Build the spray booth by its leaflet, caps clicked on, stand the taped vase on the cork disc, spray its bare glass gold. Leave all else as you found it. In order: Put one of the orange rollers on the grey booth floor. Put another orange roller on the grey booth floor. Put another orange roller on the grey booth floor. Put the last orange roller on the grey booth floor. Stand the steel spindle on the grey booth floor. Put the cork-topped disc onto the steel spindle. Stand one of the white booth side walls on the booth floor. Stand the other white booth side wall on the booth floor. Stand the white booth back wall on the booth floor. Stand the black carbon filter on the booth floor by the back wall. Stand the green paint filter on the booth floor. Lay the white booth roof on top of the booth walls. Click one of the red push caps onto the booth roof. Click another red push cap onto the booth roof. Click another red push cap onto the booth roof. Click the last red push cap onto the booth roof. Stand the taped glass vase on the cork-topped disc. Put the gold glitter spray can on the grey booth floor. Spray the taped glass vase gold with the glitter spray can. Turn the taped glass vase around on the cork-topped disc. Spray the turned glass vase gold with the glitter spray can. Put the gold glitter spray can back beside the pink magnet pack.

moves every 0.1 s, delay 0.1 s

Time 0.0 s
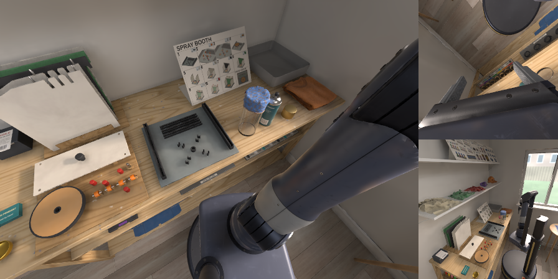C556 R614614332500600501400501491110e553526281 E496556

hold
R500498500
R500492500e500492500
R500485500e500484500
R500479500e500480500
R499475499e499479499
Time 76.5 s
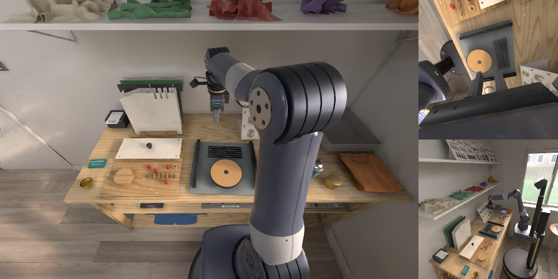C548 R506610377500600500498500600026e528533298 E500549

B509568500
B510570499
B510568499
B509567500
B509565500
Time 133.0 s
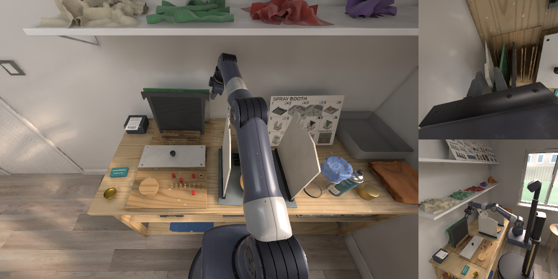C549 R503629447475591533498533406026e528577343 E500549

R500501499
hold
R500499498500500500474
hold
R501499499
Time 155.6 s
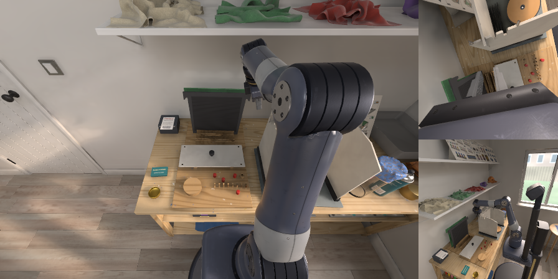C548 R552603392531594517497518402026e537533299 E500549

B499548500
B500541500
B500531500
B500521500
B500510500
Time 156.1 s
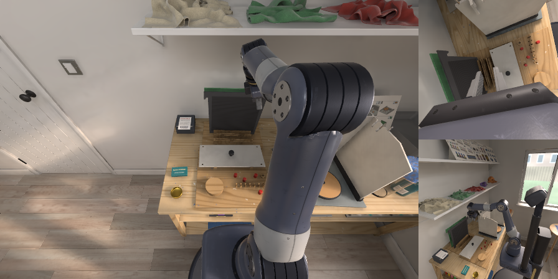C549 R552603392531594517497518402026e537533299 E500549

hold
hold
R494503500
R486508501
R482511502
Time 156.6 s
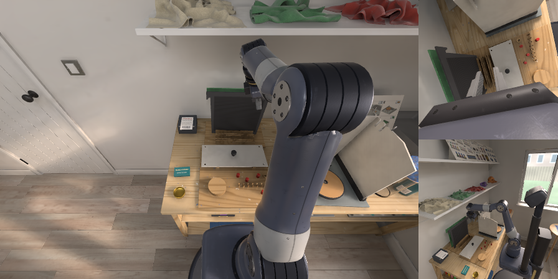C548 R550604392531594517497519402026e536533299 E500549

R481511503
R484510502
R489506501
R495503500500500500500
hold
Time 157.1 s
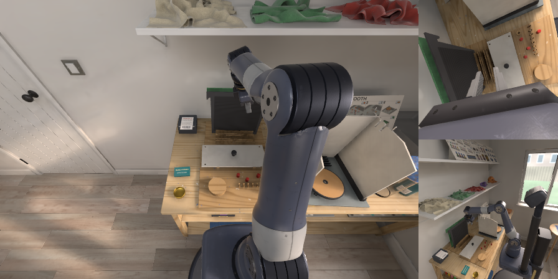C548 R541609394531594516497518402026e533535302 E500549

hold
hold
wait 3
R501500509
R501502521
R501503531
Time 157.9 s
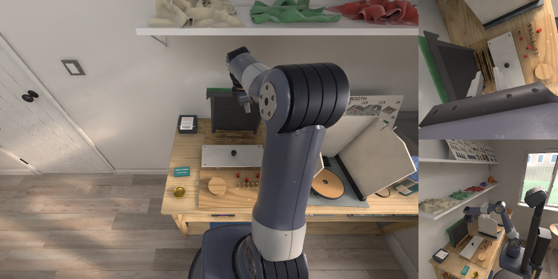C548 R541610397531594517497518402026e533537307 E500549

R502503536500499500500
R502504538
R502504539
R502503538
R502503537501499500500
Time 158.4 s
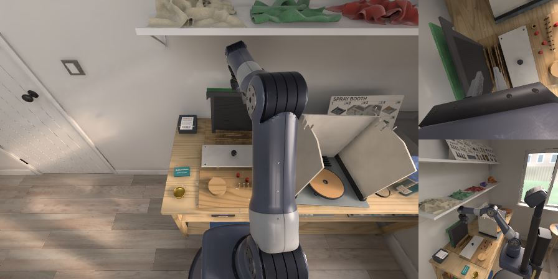C549 R542612417531594516498518402026e532552326 E500549

R502503537
R502503534
R502510525
R501519516
R501520509
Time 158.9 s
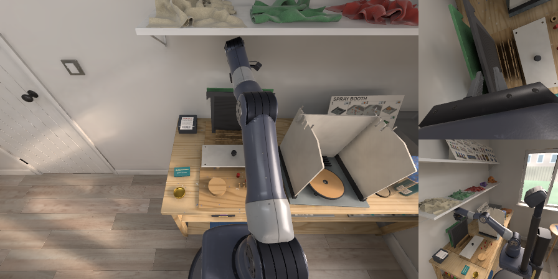C549 R542616434531594517499518402026e531574342 E500549

R501517504
R501510501
hold
hold
R501498499500500500496
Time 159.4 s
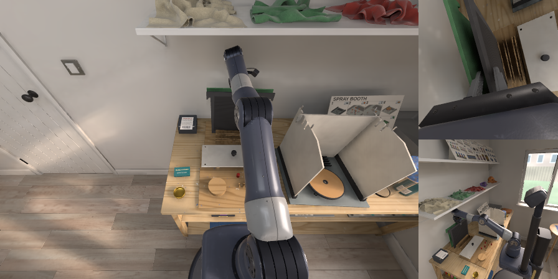C549 R542623437531594517499518402026e531576343 E500549

hold
R501500498500500500496
hold
R500499499500500500496
hold
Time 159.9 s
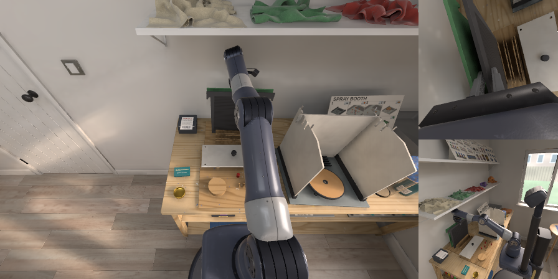C549 R542623437531594517499518402014e531576343 E500549

R500499499500500500496
hold
hold
R500493499
R500485497
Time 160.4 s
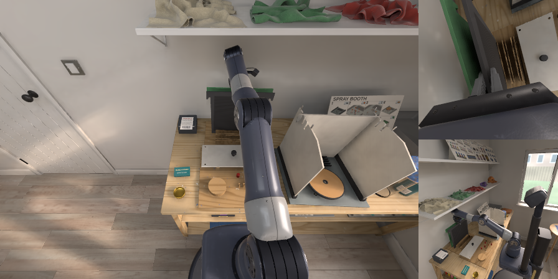C549 R542623436531594516498517401013e531577343 E500549

R501479495502499500497
R501477494502499500497
R501479495502500500497
R500484497501500500497
R500491498501500500497
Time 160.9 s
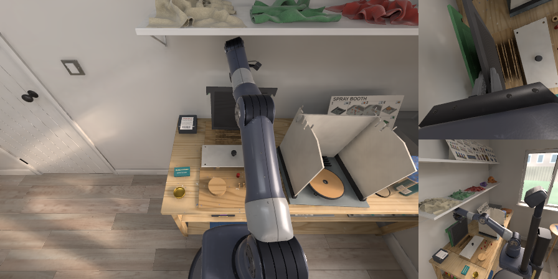C549 R542613434531594517499518402009e531573341 E500549

hold
R501498499501500500497
hold
hold
R501498495502499499500
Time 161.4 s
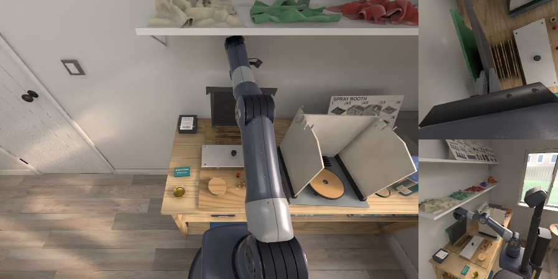C549 R542611433531594516498518402008e531572341 E500549

R501498489504499499500
R500497482506499500500
R499499477506500500500
R499499472507500500500
R499499468508500500500
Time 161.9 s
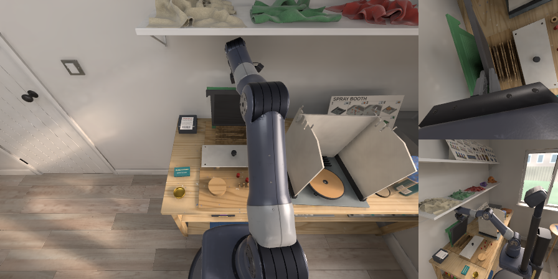C549 R542612427532592523499524403008e531556329 E500549

R500490464509500500500
R500480462509500501500
R500467466508500501500
R500457472505500500500
R500451476504500500500
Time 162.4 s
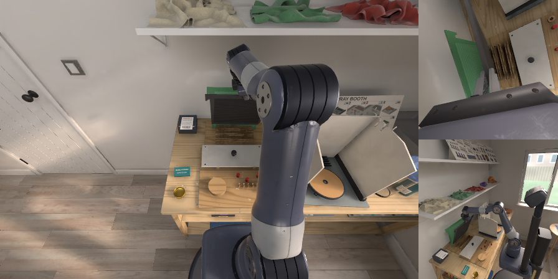C548 R542601407531587539499541409007e533534300 E500549

R500450478504500500500
R500449476505500500500
R500451475505500500500
R501449478504500500500
R501449483503500500500
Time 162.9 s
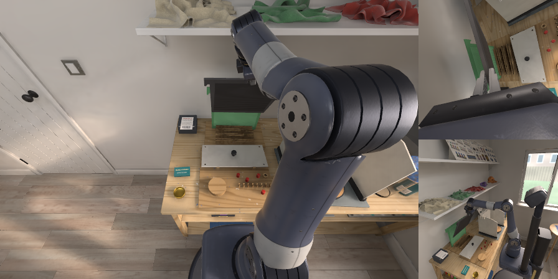C548 R541576396531583545499548412007e535528285 E500549

R503447489
R508448494
R524462494
R542478490
R552487485501501500500
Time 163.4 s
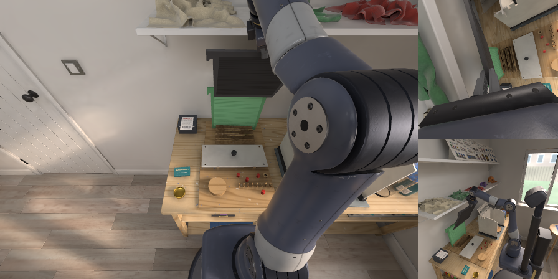C548 R546550389531583547499550413007e536527282 E500549

R552491483
R551491481
R550492480500501500500
R550491481498501500500
R551491483497501499500
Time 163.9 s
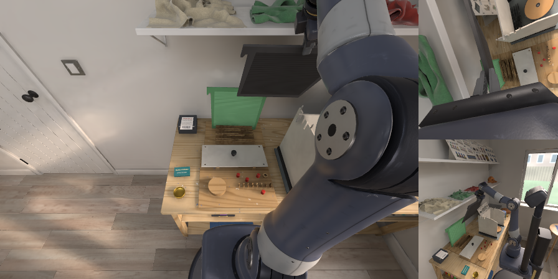C548 R577545379531583546498549413007e541526276 E500549

R553492487496501499500
R553493490496501500500
R554496490497501500500
R553497487
R552498482
